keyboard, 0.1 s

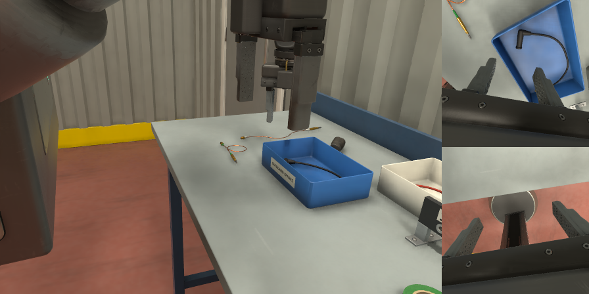R 57 101 382, 0 100 0, 39 0 -92, 110. L 150 232 744, 1 100 0, 93 -1 -36, 59. Base. Camera 365, 1 38 93, 100 -2 0

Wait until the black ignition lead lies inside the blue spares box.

L> a5 r10 s3 z11
